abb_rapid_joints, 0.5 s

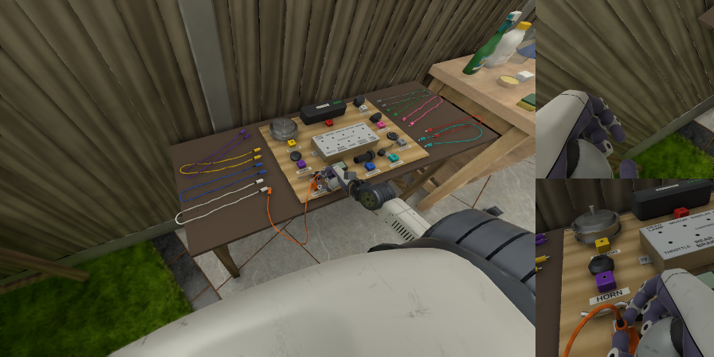R joints -29 36 10 110 48 -27 44, 441 -357 845, 40 58 -71, 84 -54 2, 1, tips 21 35 106, 19 58 108, 6 45 63, -10 43 56, -22 42 51. L joints -19 63 51 125 73 -92 12, 389 469 1137, 0 0 -100, -100 1 0, 10, tips 17 -29 107, 18 -65 108, 6 -43 74, -10 -40 66, -21 -40 59. Torso joints 773. Base. Head -22 55. Camera 116 -28 1474, 53 -22 -82, -38 -93 0
T_ROB_R: MoveAbsJ [-29.0,36.4,10.5,109.5,48.1,-27.0,44.4], vmax, fine, tool0;
T_ROB_R: g_MoveTo 1.4;
T_ROB_R: Set_thumb [20.8,35.1,106.4];
T_ROB_R: Set_index [18.5,57.9,108.3];
T_ROB_R: Set_middle [6.2,45.2,62.7];
T_ROB_R: Set_ring [-10.2,42.7,56.2];
T_ROB_R: Set_little [-22.0,41.5,51.1];
T_ROB_L: MoveAbsJ [-18.6,62.7,50.9,124.7,73.4,-92.0,12.0], vmax, fine, tool0;
T_ROB_L: g_MoveTo 9.8;
T_ROB_L: Set_thumb [17.4,-29.1,106.6];
T_ROB_L: Set_index [17.9,-64.6,107.8];
T_ROB_L: Set_middle [6.2,-43.1,74.4];
T_ROB_L: Set_ring [-9.7,-40.1,65.9];
T_ROB_L: Set_little [-21.5,-39.5,59.4];
Set_torso [773.2];
Set_base [0.0,0.0,0.0];
Set_head [-22.2,54.9];

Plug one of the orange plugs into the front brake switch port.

T_ROB_R: MoveAbsJ [-27.2,23.1,14.8,112.0,33.2,-33.2,50.1], vmax, fine, tool0;
T_ROB_R: g_MoveTo 0.0;
T_ROB_R: Set_thumb [22.0,62.4,85.2];
T_ROB_R: Set_index [24.9,30.6,85.4];
T_ROB_R: Set_middle [6.3,45.3,62.7];
T_ROB_R: Set_ring [-10.5,42.1,55.6];
T_ROB_R: Set_little [-21.6,41.5,51.2];
T_ROB_L: MoveAbsJ [-18.5,63.1,50.6,124.7,73.4,-91.9,12.4], vmax, fine, tool0;
T_ROB_L: g_MoveTo 10.0;
T_ROB_L: Set_thumb [17.2,-28.9,106.6];
T_ROB_L: Set_index [17.4,-64.5,107.9];
T_ROB_L: Set_middle [6.1,-43.2,74.1];
T_ROB_L: Set_ring [-9.6,-40.2,66.3];
T_ROB_L: Set_little [-21.3,-39.6,59.5];
